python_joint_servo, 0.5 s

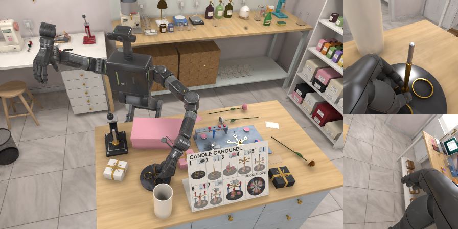R joints 132 38 -71 72 -95 109 -146, 481 -248 454, 0 0 -100, 100 0 0, 96, tips 15 -12 123, 21 106 124, 4 106 125, -13 107 122, -28 104 102. L joints 88 52 -94 56 124 -38 9, 670 356 35, 10 -60 -79, -98 -17 0, 3, tips 18 -33 124, 16 -57 124, 7 -45 63, -10 -42 56, -22 -41 51. Torso joints 270. Base. Camera 1431 575 1186, -73 -14 -67, -21 98 2
right.servo_j([2.301, 0.656, -1.238, 1.264, -1.661, 1.906, -2.545])
right.gripper.move(0.096)
right.move_thumb(0.015, -0.012, 0.123)
right.move_index(0.021, 0.106, 0.124)
right.move_middle(0.004, 0.106, 0.125)
right.move_ring(-0.013, 0.107, 0.122)
right.move_little(-0.028, 0.104, 0.102)
left.servo_j([1.538, 0.907, -1.642, 0.983, 2.164, -0.660, 0.166])
left.gripper.move(0.003)
left.move_thumb(0.018, -0.033, 0.124)
left.move_index(0.016, -0.057, 0.124)
left.move_middle(0.007, -0.045, 0.063)
left.move_ring(-0.010, -0.042, 0.056)
left.move_little(-0.022, -0.041, 0.051)
torso.move(0.270)
base.move(0.000, 0.000, 0.000)

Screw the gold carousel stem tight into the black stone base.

right.servo_j([2.301, 0.658, -1.238, 1.265, -1.661, 1.906, -2.546])
left.servo_j([1.496, 0.851, -1.546, 0.843, 2.251, -0.799, -0.047])
left.gripper.move(0.000)
left.move_thumb(0.015, -0.058, 0.114)
left.move_index(0.020, -0.037, 0.115)
left.move_ring(-0.011, -0.043, 0.056)
left.move_little(-0.021, -0.041, 0.052)
